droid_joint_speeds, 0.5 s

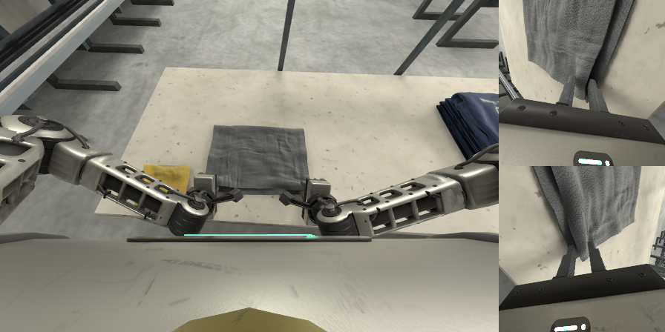R joints 54 47 -122 136 -9 -90 25, 283 -171 836, 64 -4 -77, 77 -4 64, 24. L joints 61 32 -125 131 -1 -91 27, 301 108 835, 64 -3 -77, -77 4 -64, 24. Torso joints 471. Base. Head 0 62. Camera 104 0 1325, 47 0 -88, 0 -100 0

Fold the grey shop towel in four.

[0.04, 0.04, 0.08, 0.12, 0.30, 0.03, -0.07, 0.78, 0.04, 0.04, 0.09, 0.12, 0.28, 0.02, -0.07, 0.78, 0.000, 0.000, 0.000, 0.000, 0.00, 0.00]
